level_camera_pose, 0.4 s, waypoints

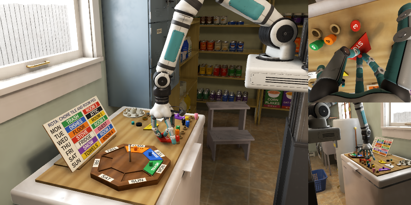R 29 524 1101, 0 100 0, -99 0 -10, 8, tips 0 -12 146, 109 -36 132, 8 10 147, -7 10 147, -109 -36 132. Base. Camera 568, 0 32 95, 100 1 0
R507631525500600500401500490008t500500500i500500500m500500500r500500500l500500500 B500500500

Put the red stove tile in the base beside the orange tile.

R498622517500600500411500454000t500511494i491503506m494493495r507492494l509503507
